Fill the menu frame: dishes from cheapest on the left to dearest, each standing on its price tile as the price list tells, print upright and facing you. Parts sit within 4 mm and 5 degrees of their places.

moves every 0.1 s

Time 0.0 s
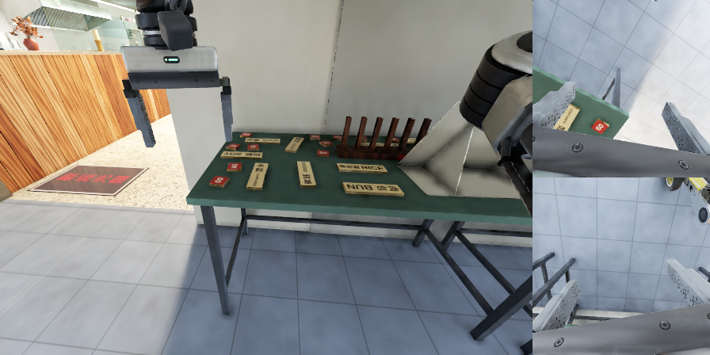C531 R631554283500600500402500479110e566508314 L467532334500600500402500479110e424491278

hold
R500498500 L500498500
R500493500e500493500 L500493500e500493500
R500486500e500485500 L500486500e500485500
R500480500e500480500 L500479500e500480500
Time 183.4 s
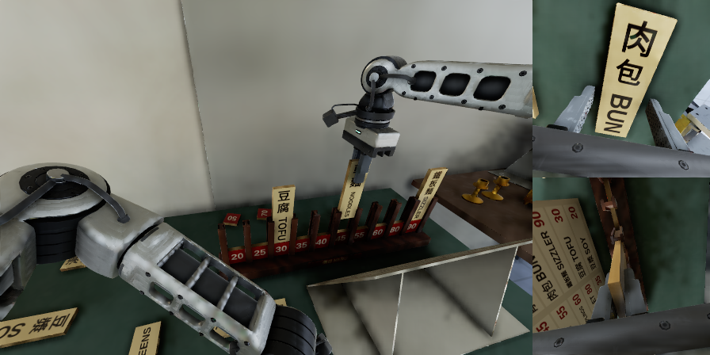C531 R551567357500600500480500598010e597514301 L492624277479598496521500402066e442537297

R500536500 L500503500
R500527500 L500501500
R500515500
R500506500
hold
hold
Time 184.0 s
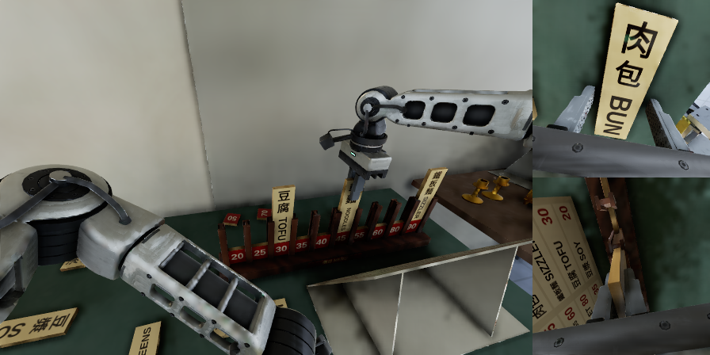C531 R551577357500600501480499598010e598518302 L492625277479598496521500402066e442538297

R500501500500500500520 L500500500500500500470
hold
hold
hold
hold
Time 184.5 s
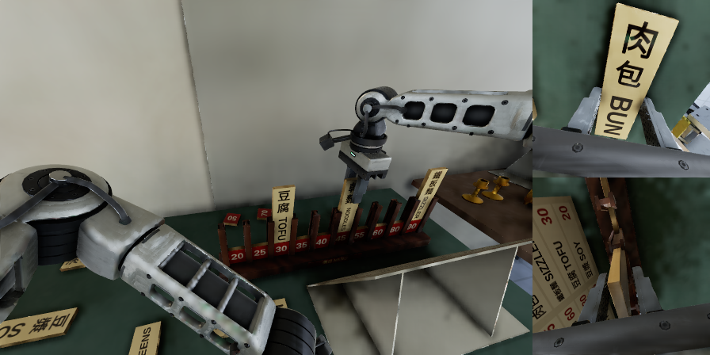C531 R551577357500600501480499598030e598518302 L492625277479598496521500402049e442538297

hold
hold
hold
R500486500 L500485501
R500471500 L500469501502499499500
R500459500e495483497 L501456504506497497500
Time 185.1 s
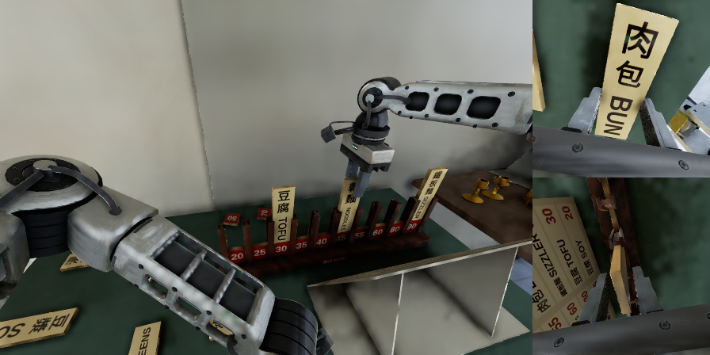C531 R551571357499600501480499598030e598517302 L492618277480598497521502402049e440534297

R499454498499501501500 L503449510511495496500
R493454492496508507500 L505447520517492493500
R486457484493516514500 L507449529522490490500e486459490
R477463475489521519500 L509455538525488486500e486464488
R470471467486523521500 L510461545527487484500
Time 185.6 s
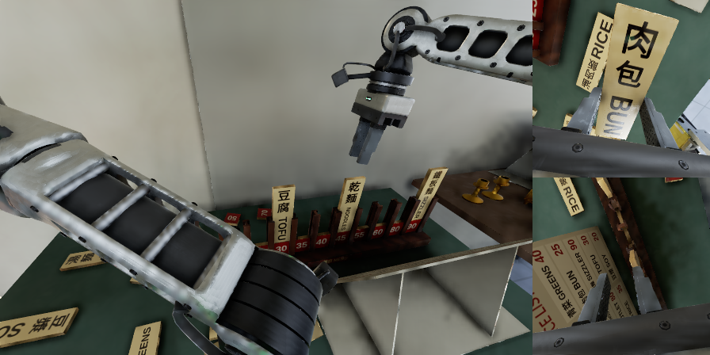C531 R545547351480598493500507600030e598510299 L495591290495596529539529413049e433513293

R465480463483524521500 L511466550527488481500
R463488463481523520500 L512469552526489480500
R462499466481520517500e514510490 L511470549522491481500
R464508472483517515500e511510493 L510471544518493483500
R471513480488511511500 L507474534513496488500
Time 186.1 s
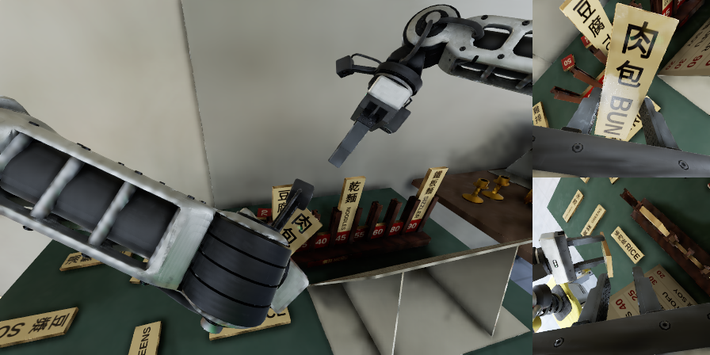C531 R525543332444580479530543585030e606514293 L501573317515572568567543440049e426509290

R479517488492506506500 L505480523508498492500
R482520492 L503488512504499496500
R481522493499501501500
R480525492 L500500500501500500500
R480525493
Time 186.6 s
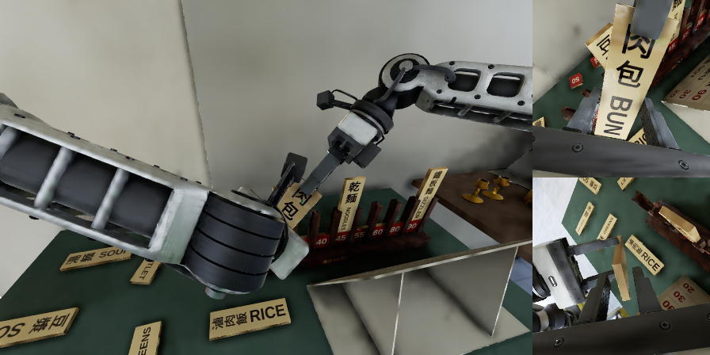C531 R514554327438575477532551580030e605518295 L503567323519565574572542445049e424509289

R484520495
R489514496
R495507498
R498502499
hold
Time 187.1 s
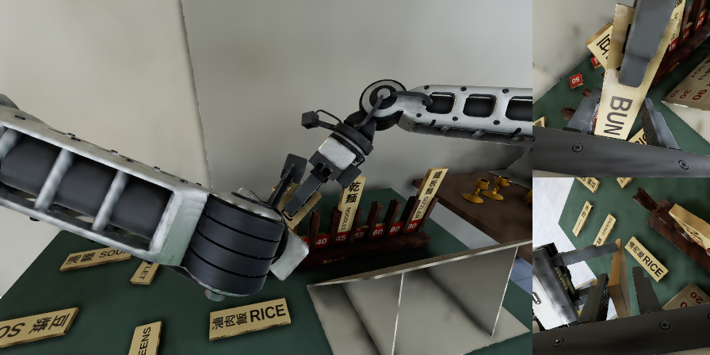C531 R509560325438575477532551580030e603519298 L503568323519565574572542445049e424509289

hold
R501499500500500500470
hold
R500500500
hold
